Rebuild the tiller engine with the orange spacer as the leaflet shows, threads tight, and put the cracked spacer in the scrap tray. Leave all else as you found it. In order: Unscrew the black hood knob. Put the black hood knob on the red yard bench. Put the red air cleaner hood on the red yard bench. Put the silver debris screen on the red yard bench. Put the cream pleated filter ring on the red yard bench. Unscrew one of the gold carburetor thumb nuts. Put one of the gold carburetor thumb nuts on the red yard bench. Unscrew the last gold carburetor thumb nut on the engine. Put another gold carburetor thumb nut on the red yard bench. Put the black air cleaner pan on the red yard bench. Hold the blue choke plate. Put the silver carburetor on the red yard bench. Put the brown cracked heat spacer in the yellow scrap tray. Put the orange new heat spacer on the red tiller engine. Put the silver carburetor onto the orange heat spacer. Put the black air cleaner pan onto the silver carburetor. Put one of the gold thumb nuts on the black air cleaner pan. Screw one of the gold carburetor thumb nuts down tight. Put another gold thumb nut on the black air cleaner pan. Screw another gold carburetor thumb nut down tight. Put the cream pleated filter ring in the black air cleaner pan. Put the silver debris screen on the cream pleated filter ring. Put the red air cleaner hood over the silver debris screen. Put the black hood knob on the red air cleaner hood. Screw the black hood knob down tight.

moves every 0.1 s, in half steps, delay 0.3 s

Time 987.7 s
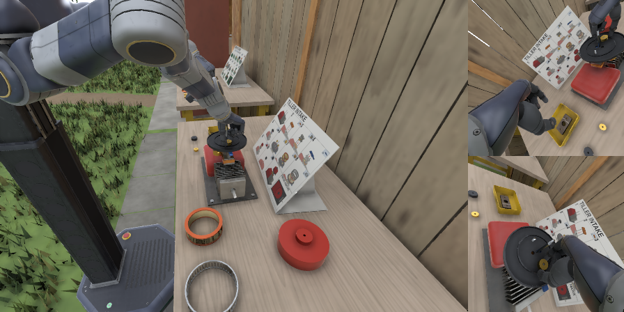C534 R496595419500600500552501585010t515530625i515567626m506544574r490540566l479539560e471500332 L469569499500600500403500522022t515479624i516428625m506457574r490460566l479460559e369511529

R496500500500550500500t501514496i502485496m500500497r500500497e510560486
R497498499502570499500t502515495i502484495m500500497r500500497l501501498e514576500
R499496498502586499500t504515495m500500497l500500498
R501498497499602498500m500500497r500500497l500500498e522540571
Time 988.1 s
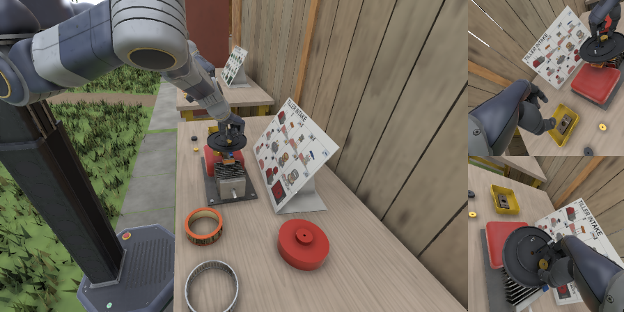C534 R496595419500600499561501579008t514532624i515565625m507544571r491540563l479539557e472503331 L469569499500600500403500522022t515479624i516428625m506457574r490460566l479460559e369511529

R502498499499614498500e521530596
R502496499499618498500m500500497r499501497l500501498
R501496497497618499500t503514496i502489497l500500498e505524611 Le503500501
R501496497497604499500t502506499i501496499m500500499r500500499l501500500e499514598
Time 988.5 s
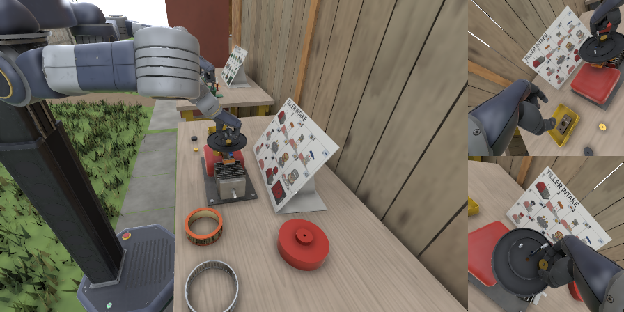C534 R496595419499600500596501529008t514531624i515564625m507544567r491540560l479540555e475516337 L469569499500600500403500522022t515479624i516428625m506457574r490460566l479460559e369511529

R501496497499582498500t501500500i500501500m500500502r501499502l500500501
R501496497499526498500t501499500i499502500
R500498496497466499500t501498500i499504500r500500501l500500501e501484480
R500498496500420500500
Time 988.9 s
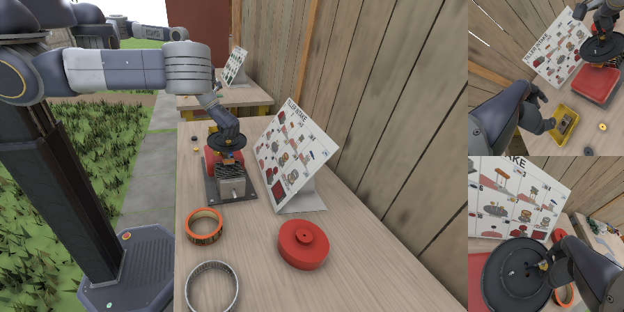C534 R496595419499600501585501448009t513530624i516563625m507544565r490541558l479540553e477521358 L468569499500600500403500522022t515479624i516428625m506457574r490460566l479460559e369511529

R498498497500394500500i500501500e501466416
R498500497500384500500e494464402
R498500497500384500500e486468393
R498498497502394499500t500499500i500501500m500500502r500500502l500499502e480474410
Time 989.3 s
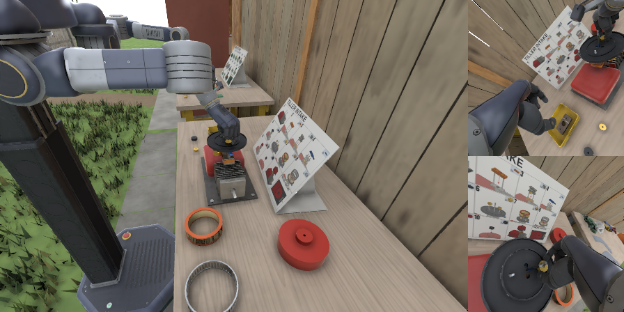C534 R496595419500600500592500461014t515526624i515567625m507544567r491540559l479540554e477520355 L469569499500600500403500522022t515479624i516428625m506457574r490460566l479460559e369511529

R496498498503406501500t501498500m500501504r500500504l501498503
R496498498501414502500t501504500i500498500m499500507r499500506l500499505e483468459
R499498498502432499500e487458484
R500496500503448501500t500502500i500501500
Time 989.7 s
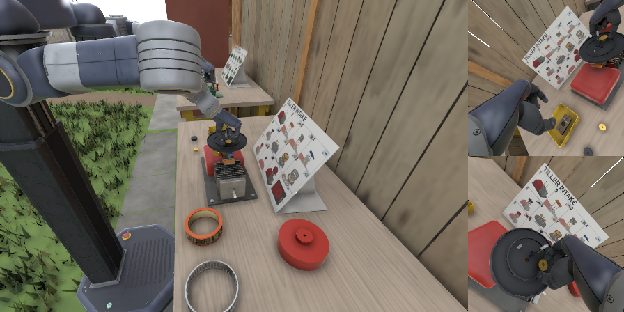C534 R496595419500600499590500543014t514527624i515567625m507544567r491540560l479540555e474512334 L469569499500600500403500522022t515479624i516428625m506457574r490460566l479460559e369511529

R502498499503456501500t500502499i500497499e495476503
R502498499502482499500t501509498i502489498m500500497r500501498l501501498
R499498498500516500500t501515496i502484496r500500497e501502502
R496498498500536500500t501515495i502486496m500500497r500500497l501501497
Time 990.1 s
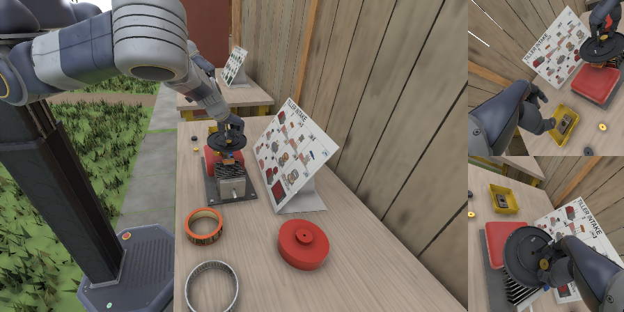C534 R496595419500600499555501583011t515530624i515568625m506544574r490540566l478539559e472504329 L469569499500600500403500522022t515479624i516428625m506457574r490460566l479460559e369511529

R496500498500548500500t501515495i502485495m500500497r500500497
R499498498500564500500m500500497r500500497l500500498
R499498498500578500500t503514496i502485496m500500497r500500497l500500498
R499498498501590497500m500500497l500500498e520530556
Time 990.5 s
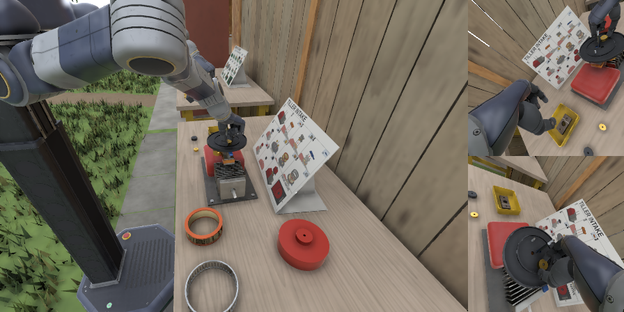C534 R496595419500600500559501581007t515532624i516565625m506544571r490540563l479540557e471504330 L469569499500600500403500522022t515479624i516428625m506457574r490460566l479460559e369511529

R499498498499604498500m500500497r500501497l500501498e520524587
R502498499500616500500e516530606
R502498499500620500500t503516495i501487496m500501497r500501498l500501498
R499498498497610499500e501538597
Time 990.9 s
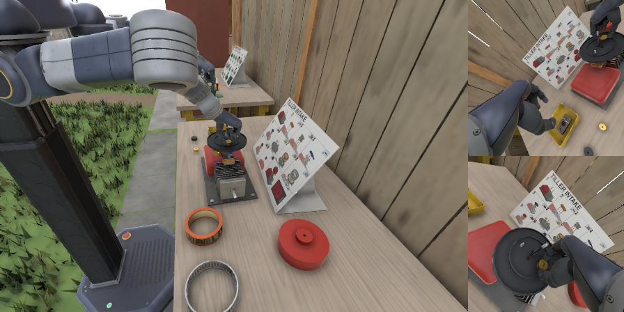C534 R496595419500600500593500536007t515531624i516564625m506544567r490540560l479540554e475511336 L468569499500600500403500522022t515479624i516428625m506457574r490460566l479460559e369511529

R499498498497592499500t505518494i501489496r500501498l500501498
R501498497500564500500e496520550
R500498496500532500500
hold
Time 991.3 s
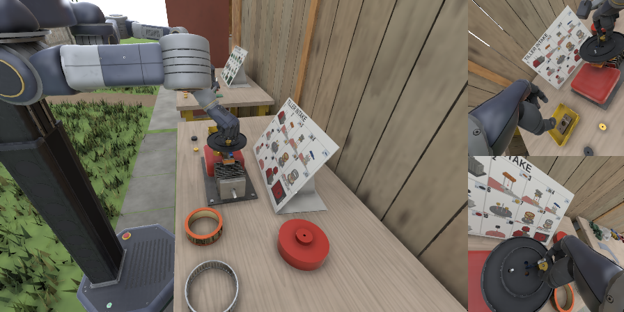C534 R496595419500600501588500453008t514530624i516563625m506545563r490541557l478541552e477519357 L468569499500600500403500522022t515479624i516428625m506457574r490460566l479460559e369511529

hold
R502498496500496500500t503514496i501490497r500501500 L494510494
R502498496500490500500t501505499i500496499 L492526491500498500500
R502498496501468502500t500499500i500501500r500499500 L488544489500494500500
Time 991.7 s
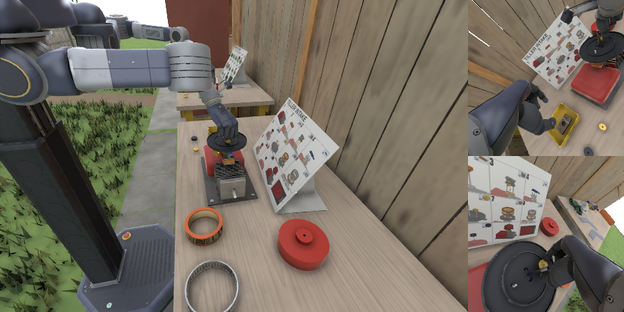C534 R496595419501600500571500429008t515531624i516563625m506545563r490542556l478542551e476522364 L469569499500600500403500522022t515479624i516428625m506457574r490460566l479460559e369511529

R502498496501442502500t500498500i500502500r500499500e504474462 L483558485500490500500
R502498496500414500500t500498500i501503500 L479576482502486499500
R500500496500392500500e499462410 L474590478502482499500
R497500495500382500500i500501500 L472596475500480500500
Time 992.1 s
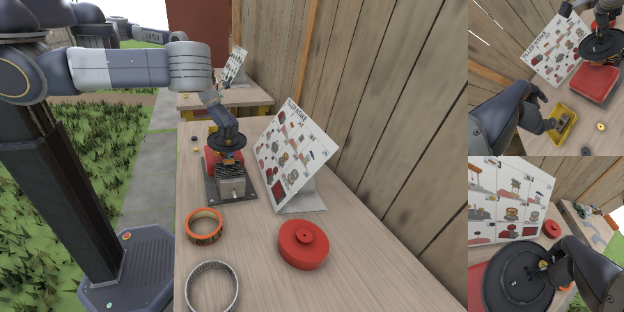C534 R496595419500600500578500438010t515529624i515564625m506545563r490542556l478542551e477521361 L467575498500600500402500520022t515479624i516428625m506457574r490460566l479460559e369513529

R495500496500382500500e484470398 L473596477500478500500
R496498498501394502500t499500499 L477586479502480499500
R496498498501408502500t500498499m500499503r500499502l500499502e480468439 L479576482502482499500
R497500499501418502500t500504500i499498500m500499511r500499510l501497509 L481568486502484499500
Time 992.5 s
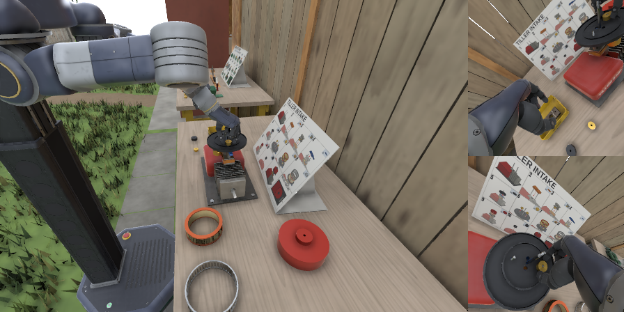C534 R496595419500600500600500508014t515526624i516567625m506545563r490542556l478542551e476513344 L462594494500600500400500507022t515479624i516427625m506457574r490460566l479460559e367523529

R499498498503436501500t500503501i499502501m500499511r500499510e488460489 L482560488502486499500
R501496497503452501500e492458505 L484554489500488500500
R499498498502460499500t500501500i500498500 L484552489500490500500
R500498500502482499500t501507498i502490498m500500499r500500499l500500499 L486548490500492500500
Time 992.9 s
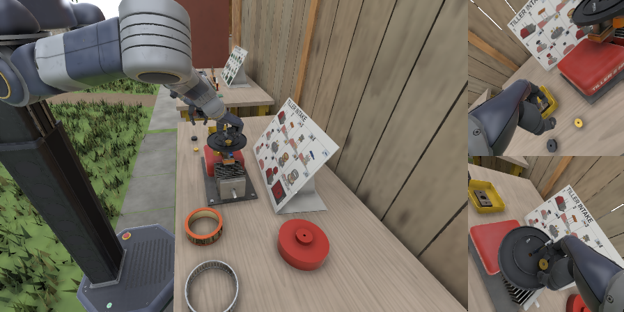C534 R496595419499600499570501572014t515526624i515567625m506543567r490540560l478540554e472506331 L458612490500600500400500493022t515479624i516427625m506457574r490460566l479460559e363543525

R499500498500516500500t500502499i500497499m500501500r499500500l501500500e502512496 L488542489501492502500
R496500498500536500500t501508498i501493498m500500499r500500499l500500499e505532490 L489540490503492501500
R496498498500548500500t501514496i501487496m500500497r500500497l500500497e508560483 L489538490502494499500
R499498498500570500500t502516495i502484495l501500497e512578497 L489536490500496500500
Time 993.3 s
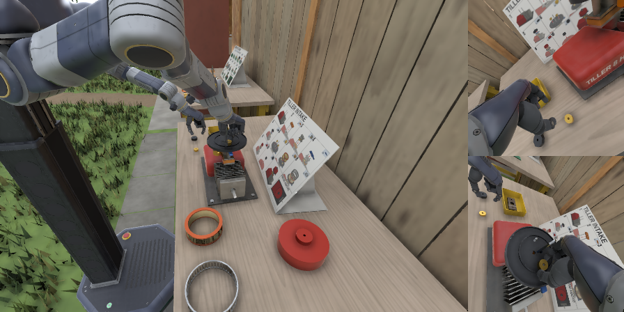C534 R496595419500600500548500588010t515530624i515567625m506543574r490540566l479539559e471501331 L455624488500600499401500485022t515479624i516427625m506457574r490460566l479460559e359555518

R502498499502588499500t502514496m500500497r500500497l501501497 L492534491500496500500e503514493
R502498499501602497500i502485496m500500497r500500497l501501498 L494528494e508502502
R502498499499612498500m500500497l500500498 L495522496e509498503
R502498499499618498500t503515495i502487496m500500497r500500497l500500498 L496514498e507498503
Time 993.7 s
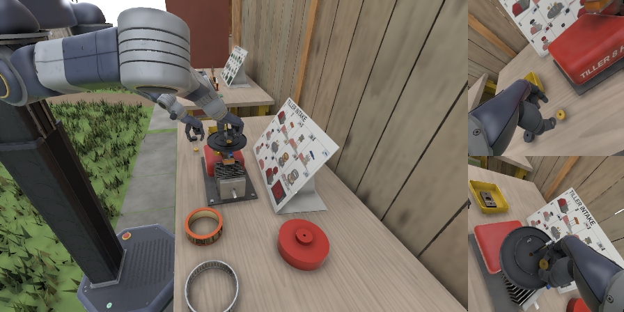C534 R496595419499600499577501564007t514532624i515566625m506543571r490540563l479539557e473513329 L452633486500600500402500481022t515479624i516427625m506457574r490460566l479460559e357563513

R501498497497618499500i502488496e507524610 L497506499
R500498496498604501500t502507498i501495498m500500499r500500499e498520594
R500498496500586500500t501500500i500501500m500500502r500500502l500500501
R500498496499534498500t501499500i500502500m500500502
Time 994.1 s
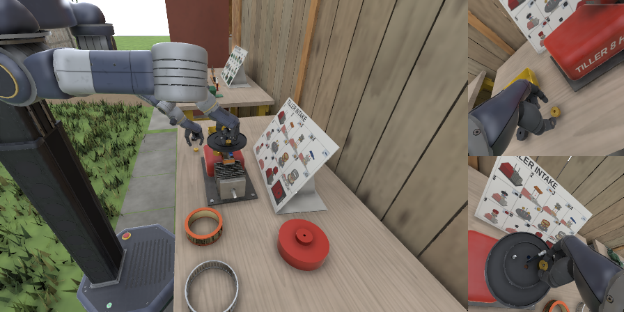C534 R496595419500600501599500487008t514530624i516563625m506544567r490540560l479540554e477521347 L452638485500600500402500479022t515479624i516427625m506457574r490460566l479460559e358563513

R500498496498470501500t501498500i499504500r500500501e503484482
R500498496498422501500t501498500
R500500496500396500500i500501500e502464411
R498500497501384502500
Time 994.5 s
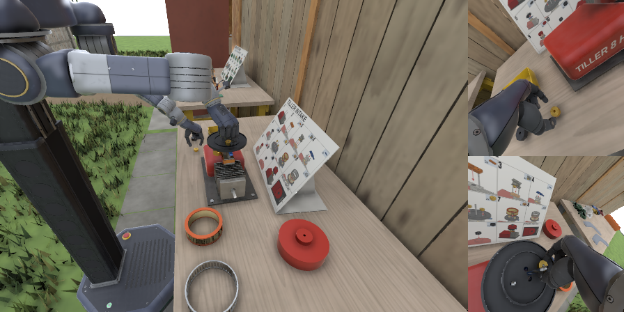C534 R496595419501600500576500436011t513528624i516565625m507543568r490540560l479540554e477525361 L452638486500600500402500479022t515479624i516427625m506457574r490460566l479460559e358563513

R496498498501382502500e486466393
R497498499502388499500t500499500m500500501r500500501l501500501
R496500498502400499500t500498500i499501501m500500502r500500502l500500502e478468426
R496500498501410502500t500505500i499498501m500500506r500500505l500499505e481448460
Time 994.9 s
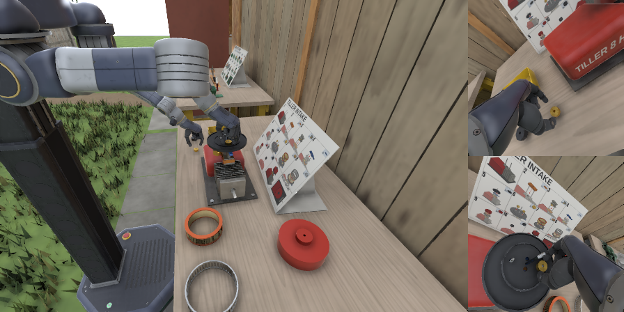C534 R496595419500600500600500501014t514526624i516567625m507544568r490540561l479540554e477518344 L451638485500600500402500479022t515479624i516427625m506457574r490460566l479460559e358563513

R499498498501430502500t501502500i500501500e487444491
R500496500503448501500t501506499i501495499m500500502l500500502e492452505
R500496500503458501500t501510497i501490497m500500497r499501498l500501498
R500496500503484501500t501515496i502485496r500500497l501500497 L499500498
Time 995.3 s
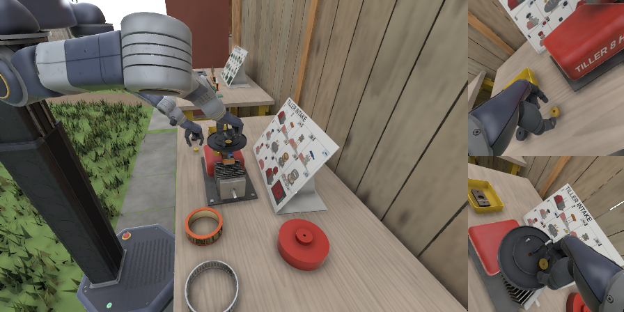C534 R496595418500600499571501571015t514526624i515569626m507543571r491540563l479539557e472510329 L452638485500600500402500479022t515479624i516427625m506457574r490460566l479460559e358563514

R499498498502518499500m500500497r500500497l501501497e501502502
R497498499500538500500t501514496i502486496m500500497r500500497l501501498
R497498499500550500500t501514496i502485496m500500497r500500497l500500498
R499498498500566500500m500500497r500500497l500500498
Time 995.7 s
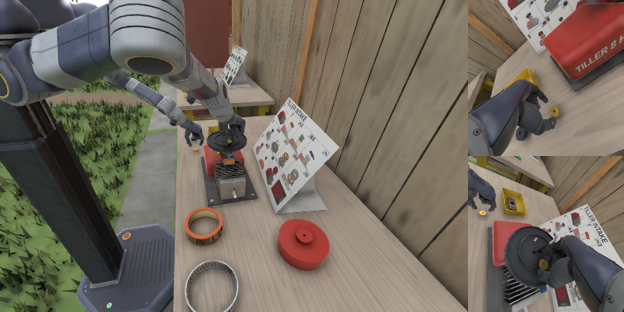C534 R496595419500600500548501588008t516531623i515565625m507543571r490540563l479539557e471503329 L452638485500600500402500479022t515479624i516427625m506457574r490460566l479460559e358563513

R499498498502578499500m500500497r500500497l500500498e516534535
R499498498501592497500
R500498500499606498500t503515495m500500497r500501498l500501498e520526587
R502498499500616500500
